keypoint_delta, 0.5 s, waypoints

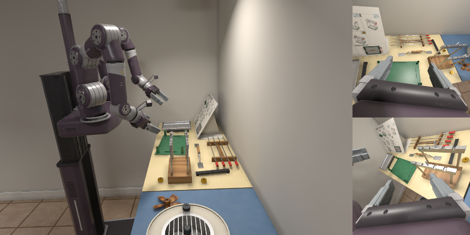R -138 337 977, 46 58 68, 55 41 -72, 94. L -97 300 1323, 73 64 -23, -30 0 -96, 94. Base. Camera 631, -2 30 95, 100 5 0

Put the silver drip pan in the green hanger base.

R501500497500500500500501500 L501500497500500501500500501 B498519472
